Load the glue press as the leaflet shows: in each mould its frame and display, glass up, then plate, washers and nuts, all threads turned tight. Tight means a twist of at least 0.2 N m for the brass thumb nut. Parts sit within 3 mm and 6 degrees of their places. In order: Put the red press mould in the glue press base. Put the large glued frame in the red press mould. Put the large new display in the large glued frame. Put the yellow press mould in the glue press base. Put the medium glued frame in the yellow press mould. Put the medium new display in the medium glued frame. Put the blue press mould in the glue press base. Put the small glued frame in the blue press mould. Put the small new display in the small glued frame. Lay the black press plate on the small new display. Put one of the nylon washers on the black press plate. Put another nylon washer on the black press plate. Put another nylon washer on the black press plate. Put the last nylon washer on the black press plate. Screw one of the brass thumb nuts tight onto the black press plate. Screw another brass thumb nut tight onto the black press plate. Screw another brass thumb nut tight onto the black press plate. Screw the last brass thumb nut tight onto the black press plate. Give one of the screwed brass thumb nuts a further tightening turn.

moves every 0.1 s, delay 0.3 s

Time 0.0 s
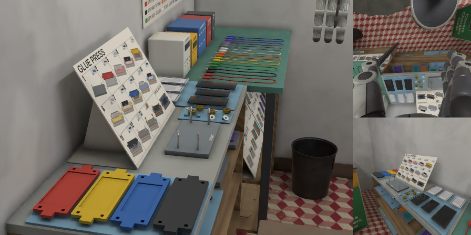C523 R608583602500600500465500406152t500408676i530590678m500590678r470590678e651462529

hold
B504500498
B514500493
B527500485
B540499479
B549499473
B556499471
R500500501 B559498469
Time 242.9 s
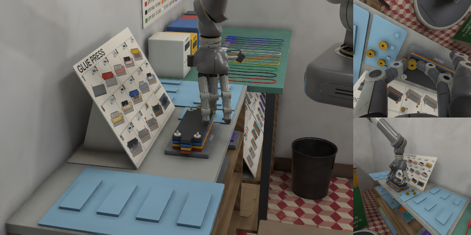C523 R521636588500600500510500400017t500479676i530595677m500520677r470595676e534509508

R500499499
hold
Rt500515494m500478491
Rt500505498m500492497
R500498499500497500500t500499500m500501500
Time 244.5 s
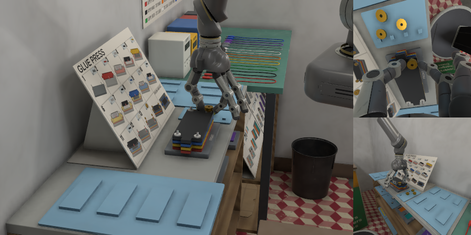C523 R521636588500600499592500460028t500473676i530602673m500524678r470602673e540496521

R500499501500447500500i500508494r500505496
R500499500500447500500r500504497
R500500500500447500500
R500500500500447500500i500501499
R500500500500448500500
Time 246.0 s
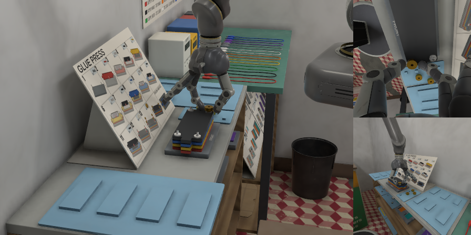C523 R521635588500600500408500539028t500473676i530623659m500525678r470625657e558479559

R501500500500447500500
R501500500500448500500
R500500500500448500500e507501513
R500500501500447500500
R500500500500447500500
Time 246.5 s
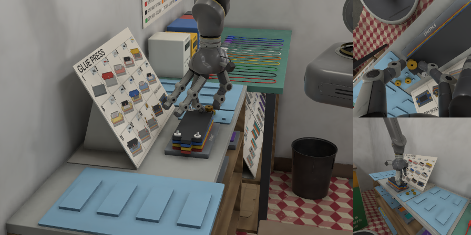C523 R521635588500600500420500440028t500473676i530623659m500525678r470625657e563479569

R500500500500448500500
R500500500500447500500
R500500500500449500500
R500500500500458500500
R500500500500469500500
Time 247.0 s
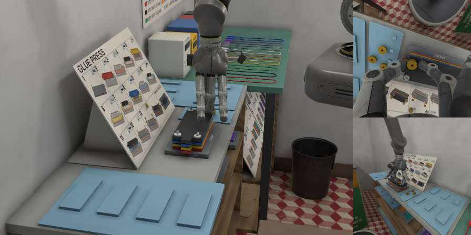C523 R521635588500600500511500401028t500473676i530623659m500525678r470625657e568480577

R500500500500483500500
hold
hold
R500500500500502500500t500505499m500496500
R500499500500503500500t500506499
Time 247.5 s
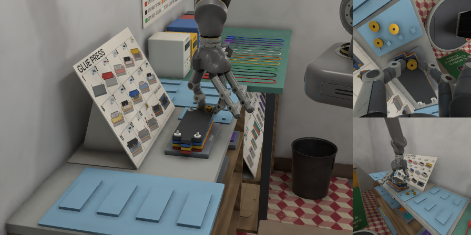C523 R521635588500600500573500432028t500473676i530623659m500525678r470625657e572481584

R500499500500503500500t500506500m500495500
R500500500500505500500t500502500m500495500
R500500500500514500500t500503499m500495499
R500500500500526500500t500511496i500499501m500484494r500497503
R500500500500539500500t500518492i500495504m500473487r500493506
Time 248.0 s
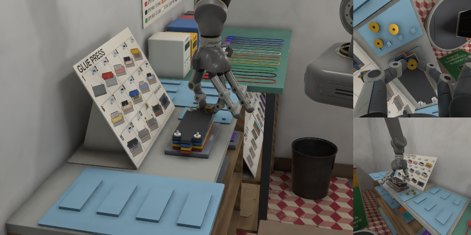C523 R521635588500600500571500430022t500477676i530623659m500522678r470625657e572481583

R500500500500549500500t500520491i500491507m500471486r500492507e490496482
R500500500500553500500t500521492i500491507m500470486r500492506
R500499500500553500500t500520492i500492506r500492506
R500499500500553500500i500492505m500470486r500492506
R500499500500553500500i500492505r500492505
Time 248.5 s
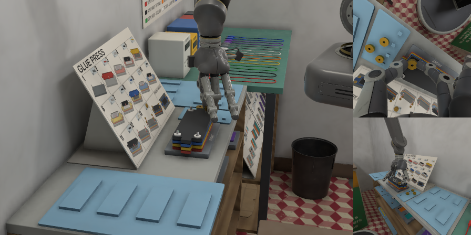C523 R521636588500600500519500402018t500479675i530618663m500520677r470619662e568480578

R500499500500553500500i500493504r500493504
R500499500500553500500i500492504r500496502
R500499500500553500500i500493504r500494503
R500499500500553500500i500494503r500493504
R500499500500553500500i500495502
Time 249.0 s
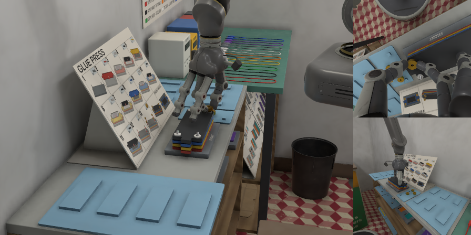C523 R521636588500600500425499434017t500479675i530606671m500520677r470606671e564479569

R500499500500553500500r500495502e490501480
R500499501500553500500i500497501
R500499501500553499500
R500499501500553500500r500498501
R500500500500553500500
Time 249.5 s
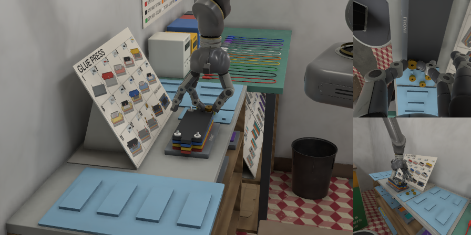C523 R521636588499600500406500533017t500479675i530596676m500520677r470598675e559479560

R500499500500553500500
R500499500500551500500
R500500500500542500500
R501499500500531500500
R500499500500517500500
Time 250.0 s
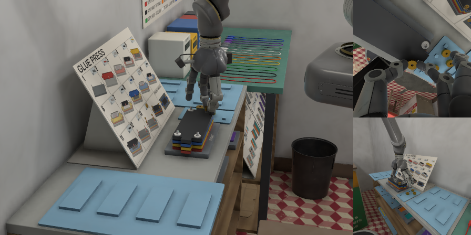C523 R521636588500600500481500598017t500479675i530595676m500520677r470595676e553481549

hold
hold
hold
hold
hold
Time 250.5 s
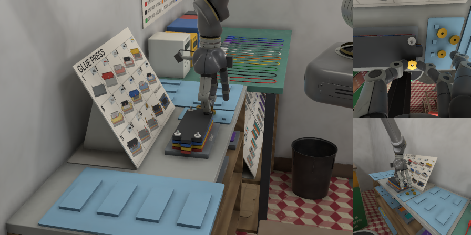C523 R521636588500600500531500595017t500479675i530595676m500520677r470595676e550483544

R501499500
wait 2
R501498500t500510496m500484494
R500497500t500499500m500499500
R500496500t500498500m500501500
R501494500t500498500m500502500
R501492500t500497499m500503499
R500489501t500495500i500508496m500505500r500508496
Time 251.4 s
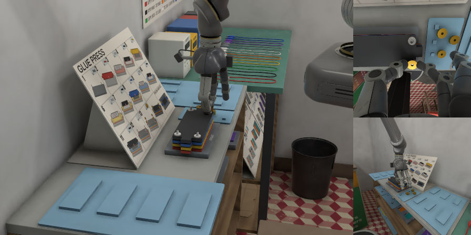C523 R521635588500600500530500595019t500478676i530595676m500520678r470595676e551482544

R501486505t500495500i500516491r500517491
R501484508500497500500i500517490r500519489
R502489512500490500500i500516490r500516489
R502495514500482499500i500512491m500501500r500512491
R502497518500473499500i500510492r500510492
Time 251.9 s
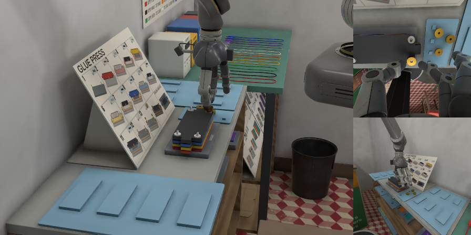C523 R521630589499600500530500595029t500473675i530602672m500526678r470603673e554479543

R503498521500465500500i500508494
R504500522500459500500i500505497r500503497e505500523
R504501522500456500500i500502498e504501523
R503504521500455500500r500501499
R503508520500456500500
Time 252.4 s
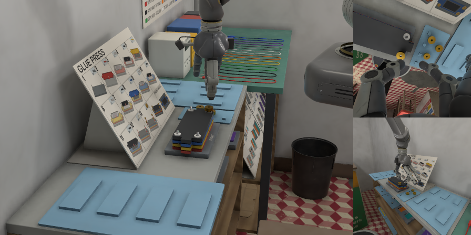C523 R523626597500600500488500599033t500471676i530622659m500527678r470623659e558478550

R503513517500460500500
R502515513500465500500
R501515507501473500500
R501515503501481500500
R501517501500490500500
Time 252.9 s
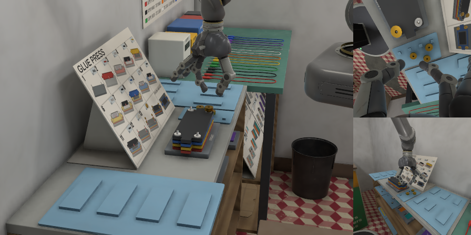C523 R525630609500600500417500556033t500471676i530624657m500527678r470625657e560480565

R500518501
R500511500
hold
hold
R500500500
